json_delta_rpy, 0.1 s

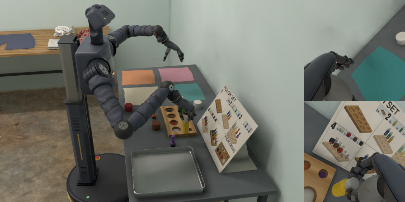R 533 -250 140, 0 -1 -100, 100 3 0, 18, tips 15 30 124, 24 63 125, 6 63 125, -10 43 56, -22 42 51. L 489 310 242, 0 0 -100, -100 8 0, 96, tips 15 12 123, 21 -106 124, 4 -106 125, -13 -107 122, -28 -104 102. Base. Camera 370 -1658 1070, -1 86 -50, 100 1 -1

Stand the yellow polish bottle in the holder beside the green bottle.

{"right": {"position": {"x": 0.7, "y": 15.6, "z": 1.3}, "rotation": {"roll": 0.0, "pitch": 0.0, "yaw": 0.6}, "grip": 0.03}}
